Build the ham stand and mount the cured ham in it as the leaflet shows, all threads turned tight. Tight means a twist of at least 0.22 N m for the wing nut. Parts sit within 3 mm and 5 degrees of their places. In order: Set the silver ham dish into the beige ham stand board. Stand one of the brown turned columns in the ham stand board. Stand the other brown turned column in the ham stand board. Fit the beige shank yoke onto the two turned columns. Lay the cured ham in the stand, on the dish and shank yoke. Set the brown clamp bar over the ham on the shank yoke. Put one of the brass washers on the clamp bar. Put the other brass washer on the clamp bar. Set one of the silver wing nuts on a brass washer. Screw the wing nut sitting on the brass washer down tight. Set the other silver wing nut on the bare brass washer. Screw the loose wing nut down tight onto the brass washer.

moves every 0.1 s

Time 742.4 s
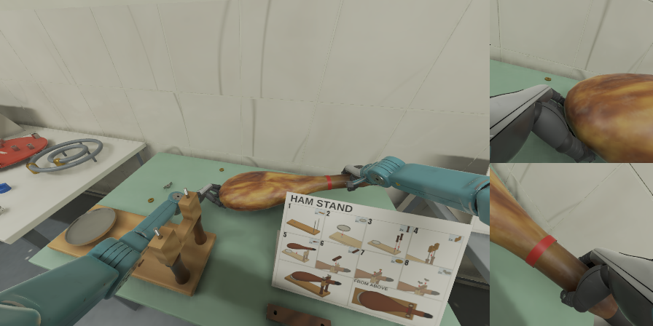C537 R601619369514598511507488599019t513530622i522569624m504560623e597545273 L474647380584555503504500400060t515504624i514401625m506456574e423598287 E514537

R483495501499499500500 L509497498
L508497498500501499500
L508497498t502499500i503503501
Li504504501
hold
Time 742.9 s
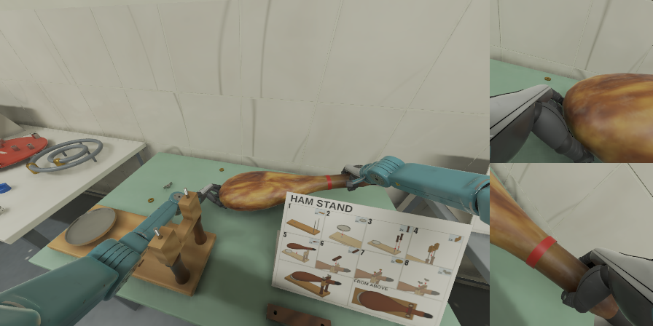C537 R601619369513598512508487599019t512530622i521569624m504560623e597545273 L475647380584554504505500400061t513504624i513401625m506456574e423599287 E514537

Lt503499500
R484496501 L508496498i504504502m500501501
R483496501 L509496498t504498501i505505502
L510493498
L510489498
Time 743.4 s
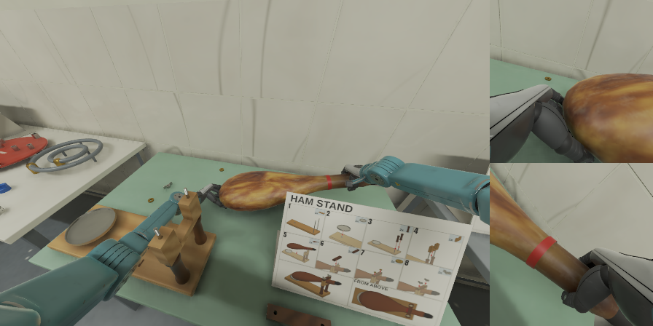C537 R600619369513598512508487599019t511530622i521569624m504560623e597545273 L475647380584555504505500400061t513504624i514401625m506456574e422599287 E514537

L510484498t505498501i505506502
L510480499i505507502
R483490500 L511474499
R484483500 L512466500t507497500i507508502
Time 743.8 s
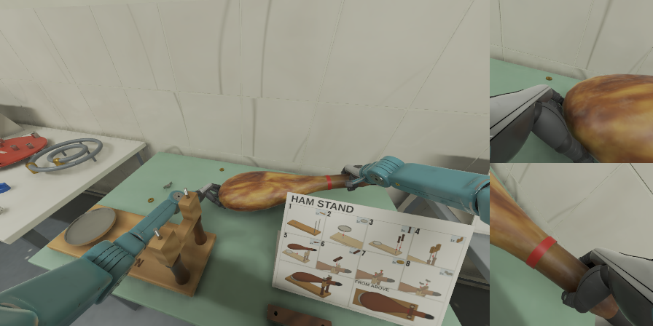C537 R600618369513599511508488599019t511530622i521569624m504560623e598545272 L474646378583555503505497400062t512505624i512400624m506457573e419599285 E514537

R485477499 L513460501t508496501i508509503m499501502e486492503
R486474499 L514456502t511495501
R486478499 L514460502i510512503
R486486499 Lt514494501i511512503
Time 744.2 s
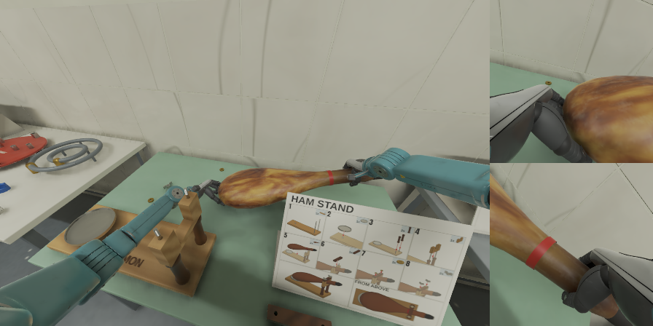C537 R600612369513599511508488599019t511530622i521569624m504560623e599541272 L474639378583556503505496400063t509506623i511399624m505457574e414597284 E514537

L514475502t515493502i512513503
Lt516493502i512513503
Lt516492502i512514503m501500503
Lt517491502i513515504
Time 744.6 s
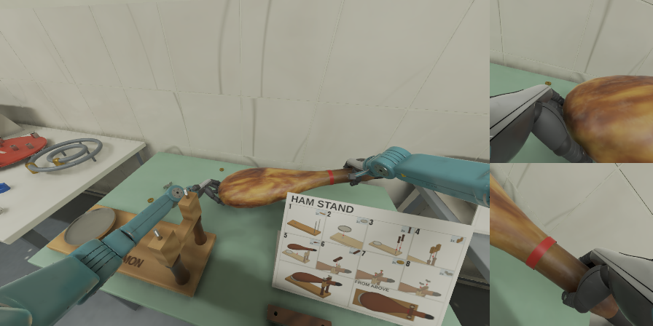C537 R600612369513599510508488599019t511530622i521569624m504560623e599541271 L474639378583556502505496400063t510506623i511400624m505457573e414597284 E514537

Lt518491502
L513475502t519490502i514516504m500499503
R486492499 L513474502t520490502i515517504
R486489499 L513472502t521490502i515519504
R486484499 L513468502
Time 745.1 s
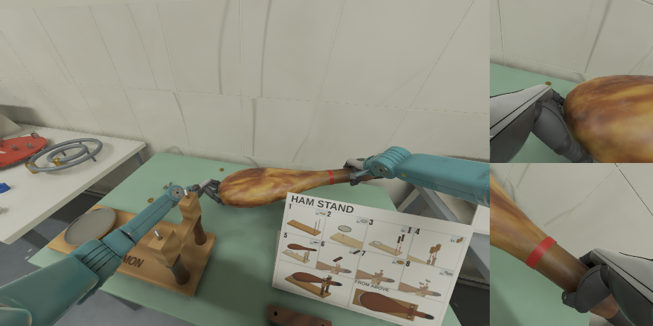C537 R600611369513599510508489599019t511530622i521569624m504560623e599540271 L474639378583556502505496400063t511506624i512399624m506457575e413596284 E514537

R486480499 L512463503t521489501i514521503
R486474499501498499500 L512458503506502496500t521488501i514521503
R486468499501498498500 L512453503t522488501i514522503
R486463499 L512449502t522487501i514522503m500500499
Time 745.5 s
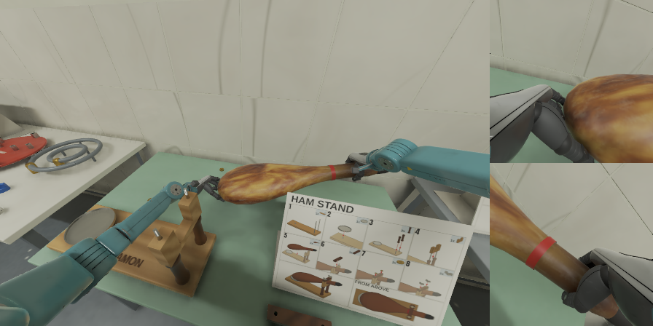C537 R600604369514598511508488599019t511530622i521569624m504560623e600536270 L474633378583556502505496400063t513506624i514400624m506456576e411595284 E514537

R486461499 L512447502505502495500i514523503m500500498
R486460499500499498500 L512446502i513523503
R486460499 L511446502506502495500t521486501i512524503
R486460499501498498500 L511445501t521485501
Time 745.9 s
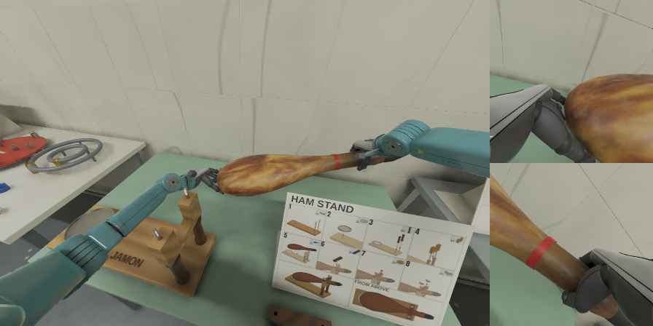C537 R600591369515598511508487599019t511530622i521569624m504560623e601530269 L473622379584555502505496400063t515506624i516400625m506456574e407592285 E514537

R486460498501498498500 L511445501506502495500
R486460498 L511444501t520484501i511524503
R486459498500499498500 L510444501506503495500i511525503
R486460498 L510444500506503495500t520483501
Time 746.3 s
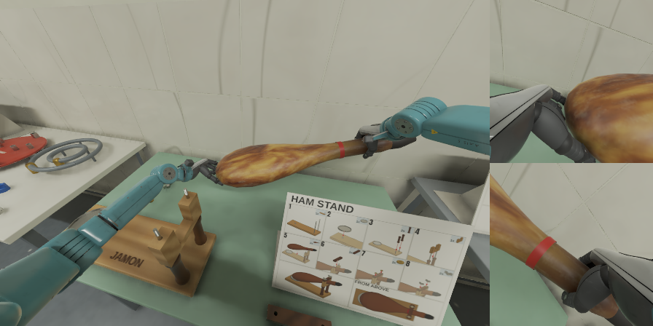C537 R599579370517598512508486599019t511530622i521569624m504560623e601524267 L473612380584554503505497400063t515506624i516401625m506456574e404589287 E514537

R486460498501498498500 L510445500506502495500t520482501
R487462498 L510446499506502495500i510526503
R487465498 L510449499
R487471498500499498500 L509454499506502495500t520482501
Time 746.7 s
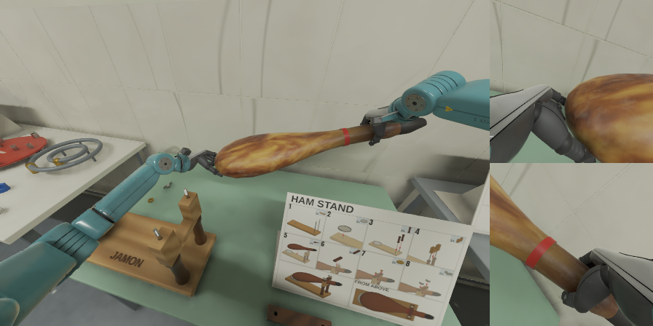C537 R599565370518598513508486599019t511530622i521569624m504560623e600519267 L474600380585553503505497400063t515506624i516401625m506456574e402586289 E514537

R487476498 L509458498t520481501i510527502
R487482497 L509463497
R488487497 L509467498i509527502
Lt519480501i509527502
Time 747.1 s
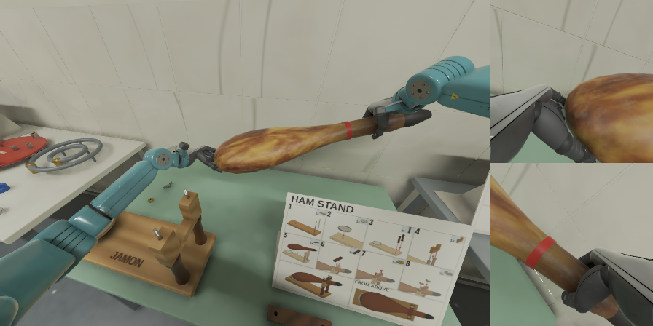C537 R599560370519597512508486599019t511530622i521569624m504560623e599517267 L473596380585552503505498400063t515507624i516402625m506456574e402585289 E514537

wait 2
L509471497t519479502i509527502
hold
R488492497 Lt519478502
hold
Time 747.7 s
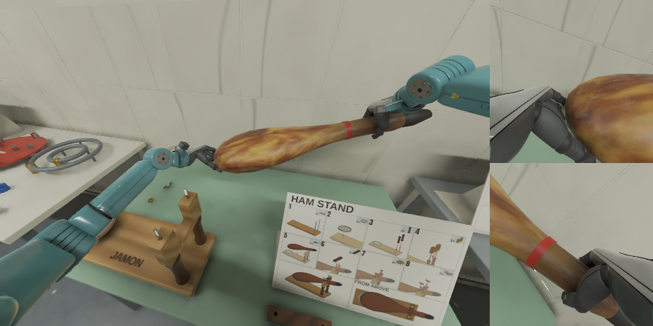C537 R599560370519597512508486599019t511530622i521569624m504560623e599517267 L473596380585552503505498400063t515507624i516402625m506456574e402585289 E514537

B499503501
Lt519477502i508528502 B496510502
B492520504
B488530506
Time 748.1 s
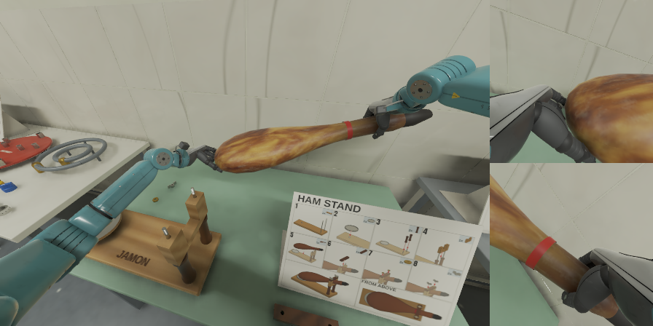C537 R599561370519597512508486599019t511530622i521569624m504560623e598517267 L473596380585552502504498400062t515506624i516402625m506456574e401585289 E514537

B484540508
B480548510
Lt518476501 B478553511
Li508529502 B477557511
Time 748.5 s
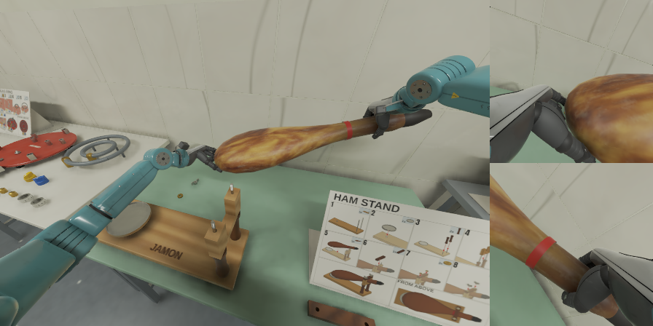C537 R599560370519597512508486599019t511530622i521569624m504560623e602517267 L473596380585552502504498400062t515506624i515402625m506456574e406585290 E514537

B476559511
B476559512
L509472497 B476557512
L509471497506502496500t519476501 B478554511
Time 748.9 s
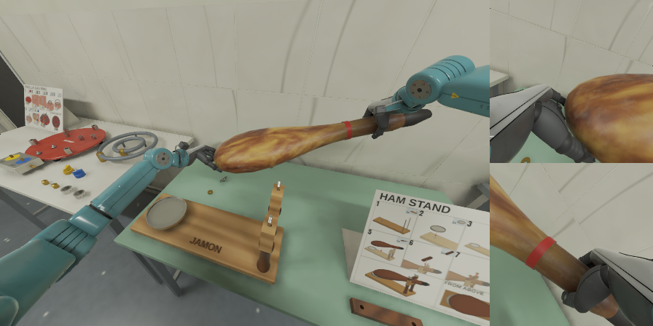C537 R599560370519597512508486599019t511530622i521569624m504560623e603517267 L474596380585552502504498400061t515505624i515401625m506456574e406585290 E514537

Li509530501 B480549509
B483541508
B487533506
B491524505
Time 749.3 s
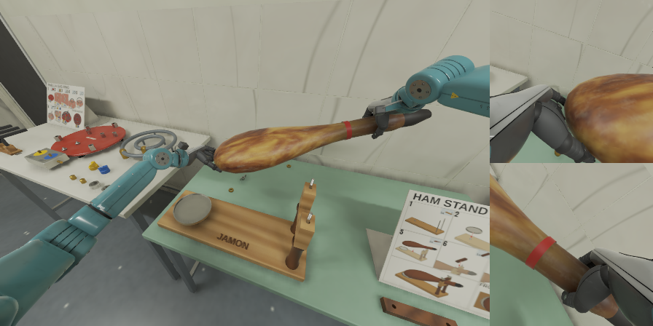C537 R599560370519597512508486599019t511530622i521569624m504560623e601517267 L473596380586552502504498400061t515506624i515402625m506456574e404585289 E514537

L512472498i509530501 B495513503
hold
R492493497 Li509531502
Lt519475501
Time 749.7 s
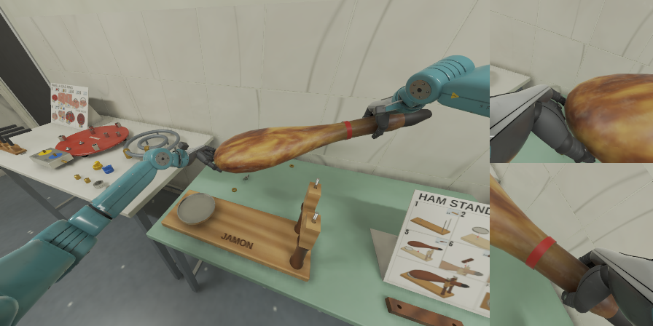C537 R599560370519597512508486599019t511530622i521569624m504560623e598517267 L473596380585552502504498400061t515505624i515402625m506456574e401585289 E514537

hold
hold
hold
Lt519476501
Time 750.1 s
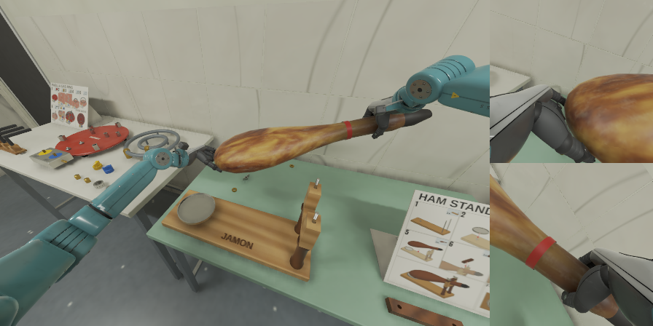C537 R599560370519597512508486599019t511530622i521569624m504560623e599517267 L473596380585552502504498400061t515505624i515402625m506456574e402585289 E514537

Li509532501
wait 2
Li509532501
R487492495 L508472497
R485493492 L506473495505502496500
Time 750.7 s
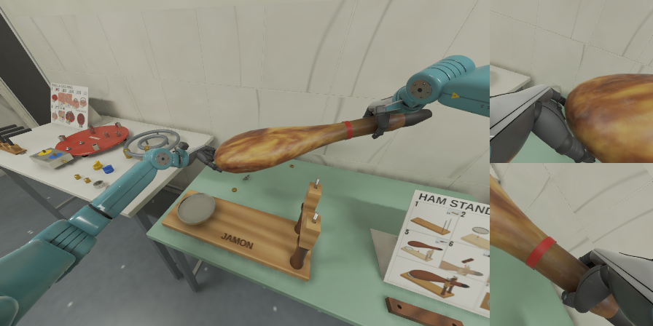C537 R599560370519597512508486599019t511530622i521569624m504560623e599517267 L473596380585552502504498400061t515506624i515402625m506456574e402585289 E514537

R481493486501500499500 L502473492505503496500i509533501
R476493479501501499500 L498473489505504496500
R471493472500502499500 L493474487505505496500t519477501
R468493467500502499500 L490475485505506496500
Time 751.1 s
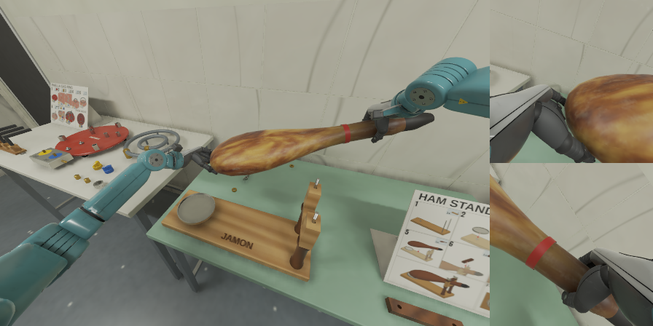C537 R595561364519597513511485598019t511530622i521569624m504560623e603513262 L470596378586551500501498400061t515505624i515402625m506456574e398585286 E514537

R467494464500503499500 L487476483505506497500
R468494462500503499500 L486476482505506497500
R468495460500503499500 L485477482505507496500
R469495460500503499500 L484478482505507496500i508533501
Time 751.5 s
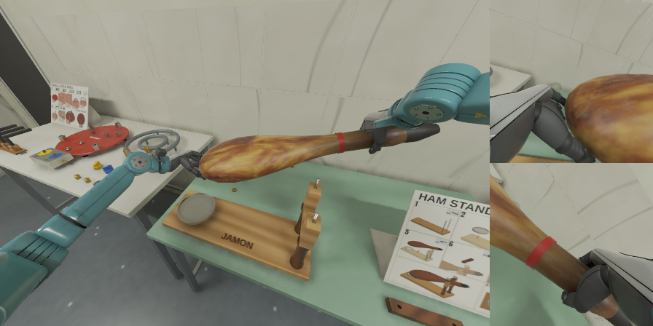C537 R586561351520597512516485598019t511530622i521568624m504560623e607508255 L461597372586552495495498400061t515506624i515402625m506456574e392584281 E514537

R469495461500504499500 L483478483505506497500
R470494462500504499500 L483479483505506497500
R471494462500504500500 L483479483504507496500
R471494462499504499500 L483480482504507497500t518477502
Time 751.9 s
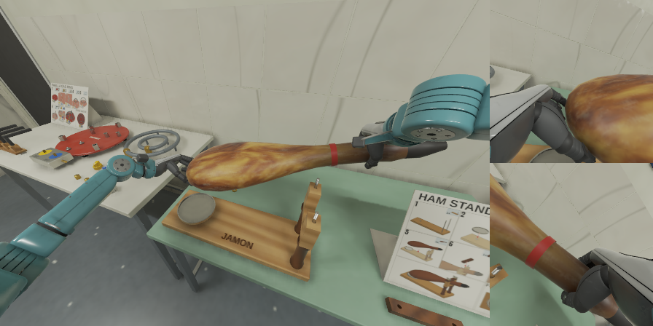C537 R574562334521597511523484596019t512530622i521568624m504560623e608505251 L451598365585551489487499401061t516506624i515404626m506456574e387583276 E514537

R471495462499505499500 L483480483504506497500
R471497463500505499500 L484483483504506497500i508530501
R474503466500504499500 L485489485503506497500
R479510473500503499500 L489496488503505497500i508528501
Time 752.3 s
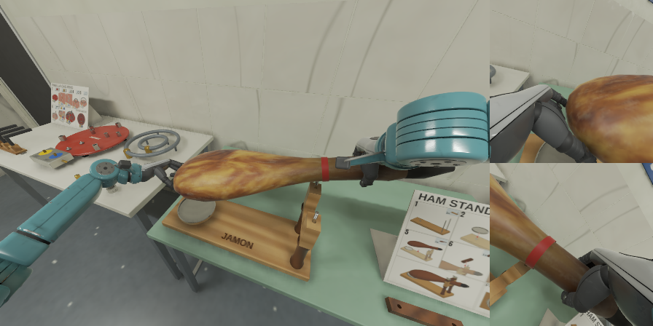C537 R564564320522597509529484594019t512530622i522568624m504560623e605501251 L443600358585551483481500402061t516507624i516406626m506456574e384583271 E514537

R487516484 L496502492t516475502
R493518492 L502504496i508527501
R496515497 L505501498503502497500i508526501
R495510498 L506495499t516474501
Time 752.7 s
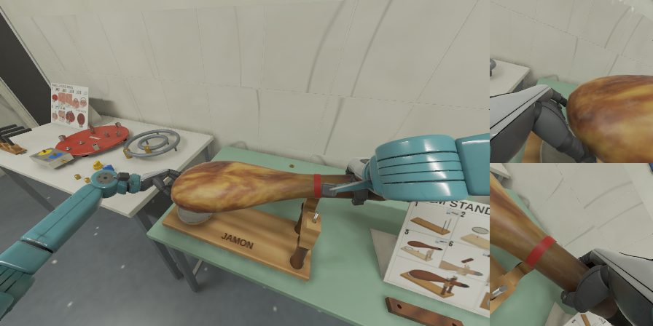C537 R561574315522597509530485594019t512530622i522568624m504560623e604504255 L441609356584550482479500402061t516506624i516405626m506456574e386587269 E514537

R494503499 L506487499i508526500
R494498499500500500500 L507483498i508525501
R495495499 Lt516475501
Li508525501
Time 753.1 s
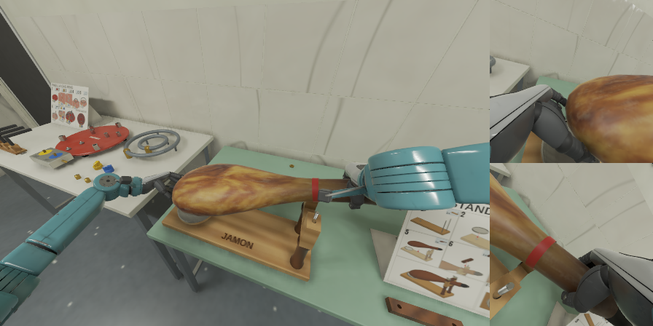C537 R561576316522597509531485594019t512530622i521568624m504560623e604505256 L441612356584550482479500402060t515505624i516404626m506456574e387588269 E514537

hold
Li508525501
Li508525501
hold
Li508524502
R495495499 L507480499
R494497499 L508481499t518476501
R494502499 L508486499i509525502
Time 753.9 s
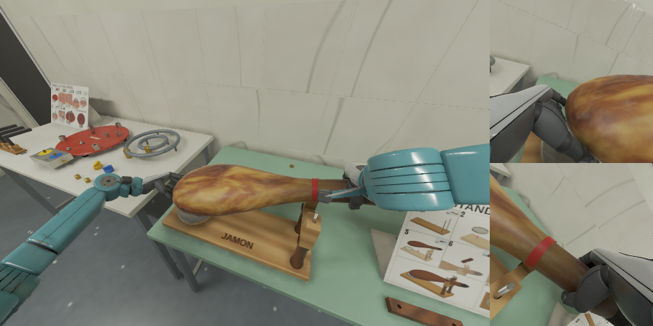C537 R561577316522597509531484594019t512530622i521568624m504560623e603506257 L441612356584551481479499402059t514504624i514403625m506456574e387588270 E514537

R493507499499500499500 L509492500503502497500
R493512498498501499500 L510498500t519477501
R494515498 L510501501503503497500
R494517498499500500500 L510501501
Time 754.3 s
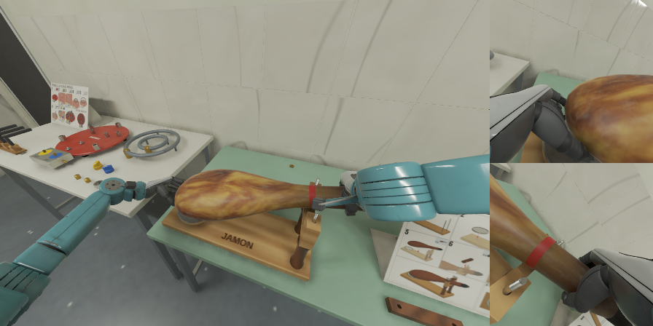C537 R560584315522597507532485594019t511530622i521568624m504560623e602509260 L441619357584551480478498403059t513504624i514403625m506456574e390590271 E514537

R494517498499501500500 L510500501t520478500
R493514498 L510498500503502497500
R493509498 L510495501503503497500
R493504498 L510489501t521478500
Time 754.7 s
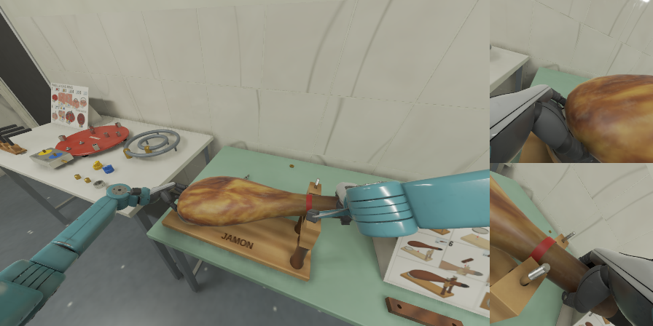C537 R560592315522597507534486593019t511530622i521568624m504560623e602513263 L442627357583551478477497403059t513504624i514403625m506456574e394592273 E514537

R494500499 L510484500
R494497499 L509481500i510526502
L509479500t522479501
hold
hold
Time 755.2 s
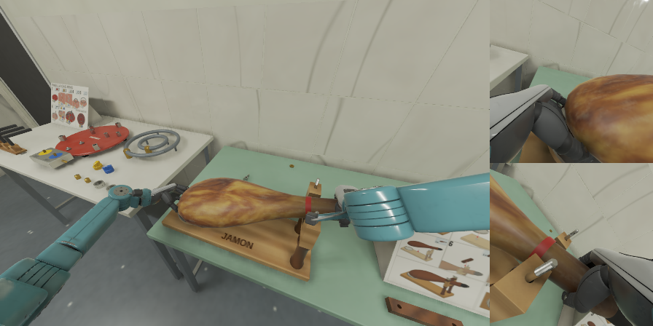C537 R560593315522597506534486593019t511530622i521568624m504560623e602514264 L442629357583551478476497403059t514504624i515403625m506456574e395593273 E514537

hold
R494497499499500500500 L510481500t522479500
R494500499 L510484501t523479500
R494502500 L510486500
R494501500 L509486500i510526502
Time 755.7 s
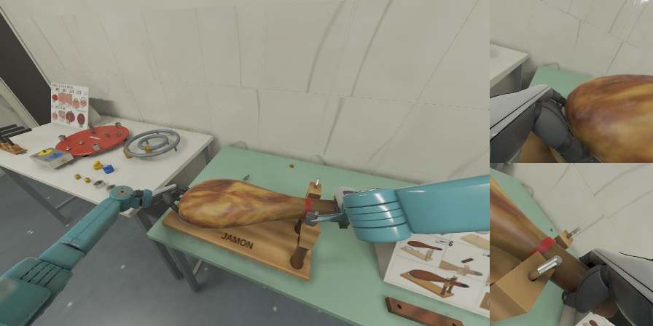C537 R560595315521598506535487593019t511530622i521568624m504560623e602516265 L442630358583551478476497403059t514504624i515403625m506456574e396593274 E514537

R494500499 L508488500t523480500
R495500498 L506491501
R498501497 L501495501t523480500i510526502
R501502496499499499500 L497498501
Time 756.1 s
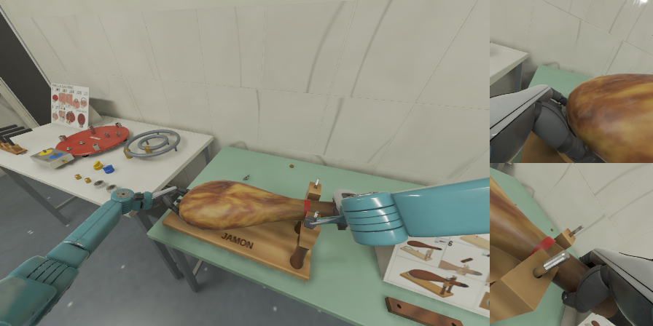C537 R560597315521598507534486593019t511530622i521568624m504560623e602517266 L441634358584550478476498403059t519504625i519404626m506456574e398594276 E514537

R503503496 L494500501t518480500i507525501
R504504495 L492500501t513480500i504524501
R504504495 L493500500
Rt503521493 Lt510482501i501520501
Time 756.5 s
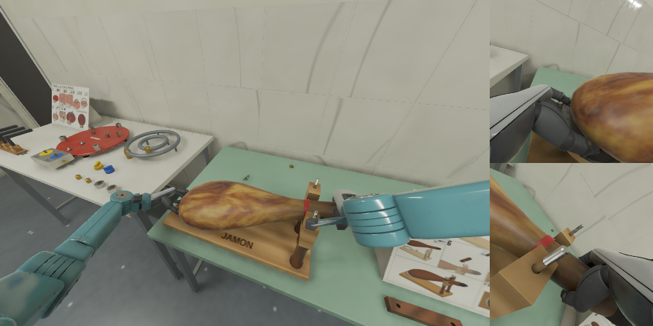C537 R561597316521597507533486593018t514531621i522568624m504560623e602517266 L439635359584550479474501403054t526501625i524408627m505457574e400594279 E514537

Lt505484501i500517501
Lt503485501i499516501
L497499499498499499500t501486501i499515501
Lt500489500i499511500
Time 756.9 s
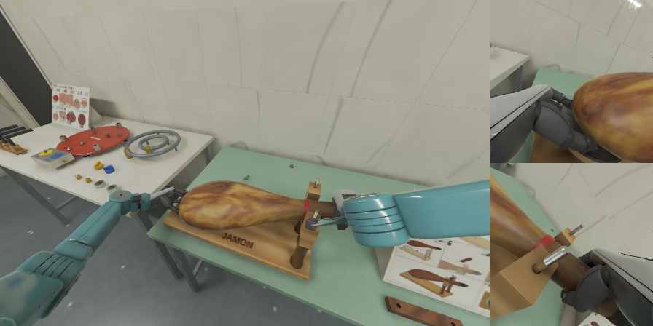C537 R561597315522597507533486593018t514532621i522569624m504560623e602517266 L438635359584551479475502403045t525495626i522415628m506456574e399594278 E514537

Lt501494500i499504500m501500500
R503502496t502520493 Lt499497500i499499499
R503497496 Lt497500500i498496499
R505494496 Lt496502500i498493499
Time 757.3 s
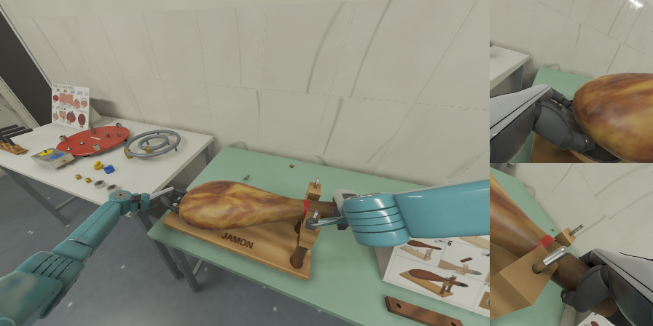C537 R561597315522597507533486593018t514531621i522569624m504560623e602517266 L438635359584550479475501403042t523494626i520417627m506456574e399593278 E514537

R508492497 Lt495504499i498491499
R509491498t503522493e505492492 Lt495506499i496490499
R509492498e502493494 Lt496508499i497492499m501501501
R506496499 Lt497507499i497495499
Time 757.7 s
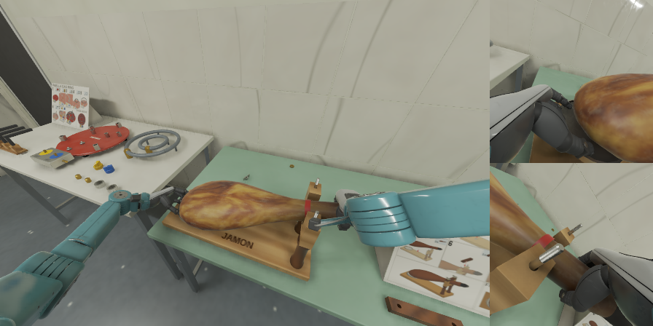C537 R562596314522597506532487594019t517530622i523568624m504560623e603516264 L438634359584549479475501403052t518498625i516405626m507456574e399593278 E514537

R503501500 Lt497506499
R502503500 Lt496506499
Li500499500
Lt496505499m499499500
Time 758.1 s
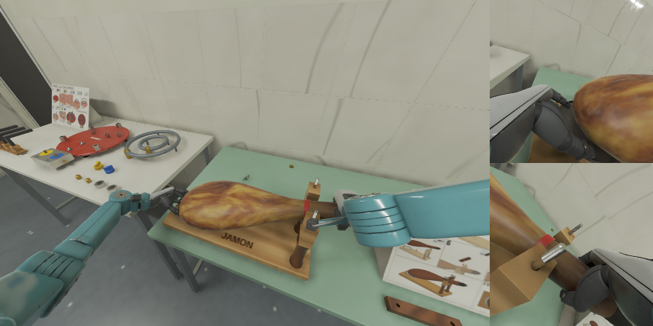C537 R561597315522597507532486594018t515531622i523568624m504560623e602516266 L438634360584549479475501403057t517502625i515403626m507457575e399593279 E514537

Lt496506499
Lt495506498
hold
R502499500
R502496502t504522493 Lt494507498m500500499
R502496504
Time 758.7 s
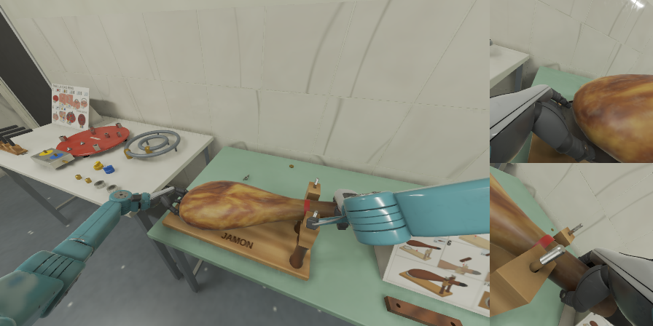C537 R561597316522597506533487594019t516530622i523568624m504560623e602516265 L438634360584549479475500403058t517503625i515403626m506456574e399593279 E514537

R502496504
hold
R501497501 Lt494506498
R501498501 Lt493507498
R500499500
R500501498
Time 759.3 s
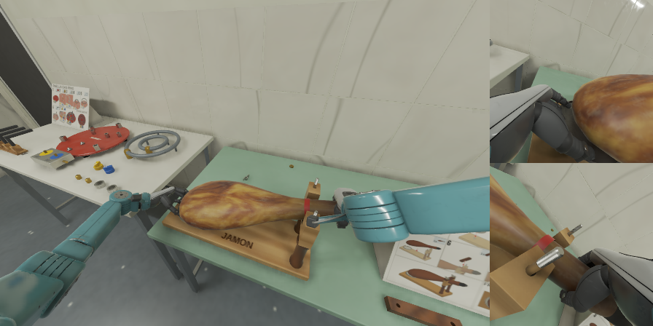C537 R562597317522597507532486594019t515530622i523568624m504560623e602517266 L438634360584549479475500403058t516503625i515403626m506456574e399594279 E514537

R500503497
hold
Lt493507497
Rt506522493 Lt493508497
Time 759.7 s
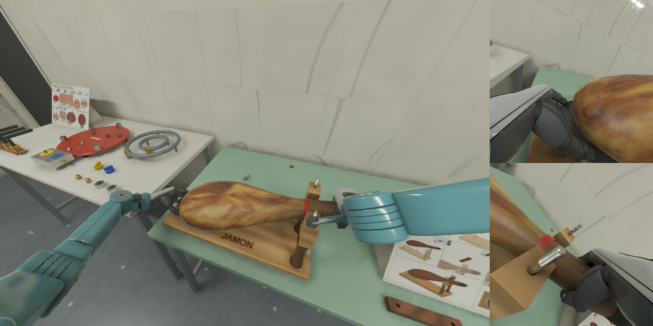C537 R562597316522597507533486593018t515531622i523568624m504560623e602517266 L438634360585549479475500403058t516503624i515403626m506456574e399594279 E514537

hold
hold
R499495500500500500500 L500500500500500500500t492508498
hold
R499495500500500500500
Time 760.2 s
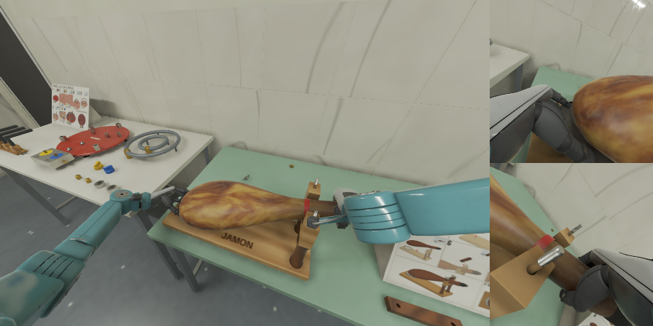C537 R561597316522597507532486594018t516531622i523568624m504560623e602516265 L439634360585549479476500403061t514505624i515403626m506456574e399593279 E514537

Lt495506498
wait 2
R499494499500500500500 L499500500500500500500t496505498
hold
R499494500500500500500 L499500499t497504498
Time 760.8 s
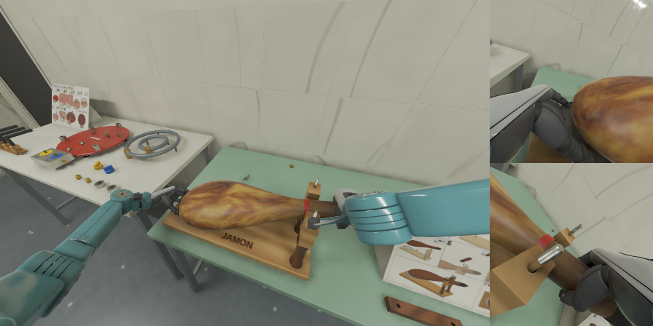C537 R561597316522597507531486594019t517530622i523568624m504560623e602516265 L439634360585548479476499403061t513506624i515403626m506456574e399593279 E514537

Lt498503499
R499494499500500500500 L499500499500500500500t499503499
hold
Lt500502500
Lt501502500
hold
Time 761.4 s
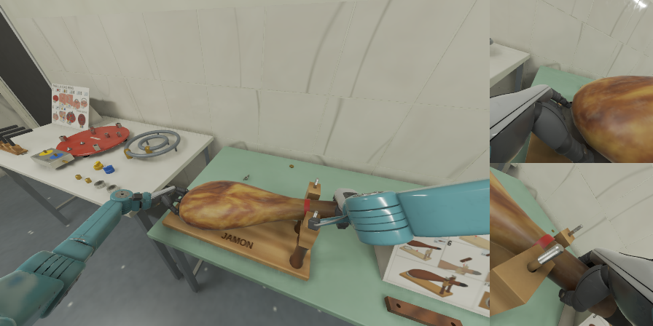C537 R562597316522597507530486594019t517530622i523568624m504560623e602516265 L439634360585548479476499403061t513506624i515403626m506456574e399594278 E514537

R500500499t502512497i498490498m500499500 Lt501507499i500495499
Rt501500500i500499500m500499500 L500499500t501511497i500492498
R499499499t500499500i500501500m500501500 Lt502511497
Rt500499500i500501500m500502500
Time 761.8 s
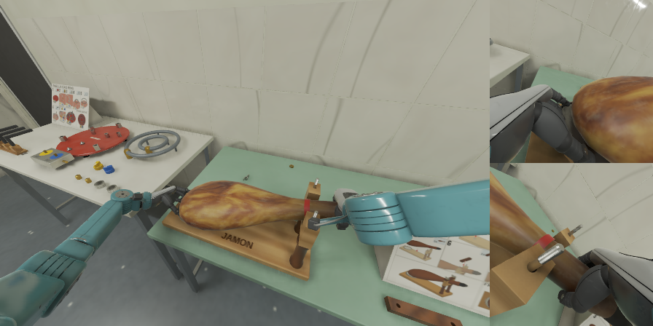C537 R562597316522597507531486594023t517527622i523570625m504561623e602517265 L439634360585548479476499403066t514508624i515397624m506456574e399594279 E514537

Rt500499500i500501500m500503500 Lt502510497i500497499
Ri500502500m500503500 Lt502509497i500496499
Rt500490501i500509500m500515501 Lt500506498
Rt499481502i499517501m500519502 Lt502501500
